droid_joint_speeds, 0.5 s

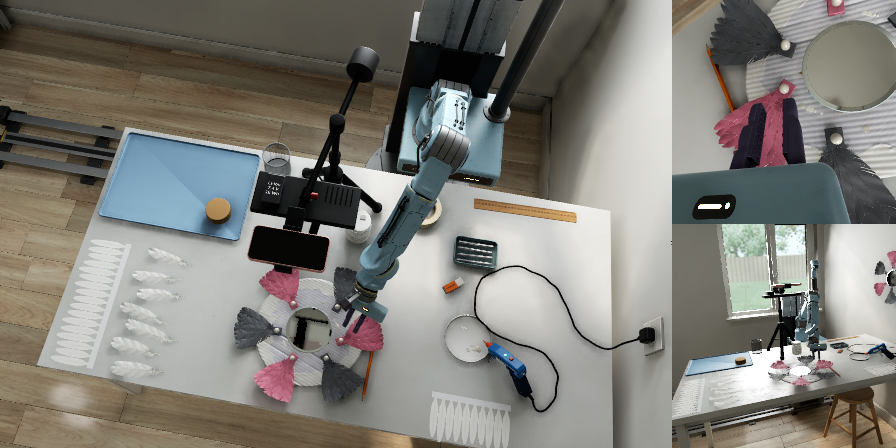R joints 3 47 -16 89 -28 -8 -135, 757 -181 68, 72 -26 -64, -34 -94 -1, 20. Torso joints 383. Base. Camera 1151 -206 1617, -40 -3 -92, -18 98 4

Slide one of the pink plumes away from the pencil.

[0.09, 0.20, 0.07, -0.25, -0.05, 0.04, 0.01, 0.73, 0.000, 0.000, 0.000, 0.000]
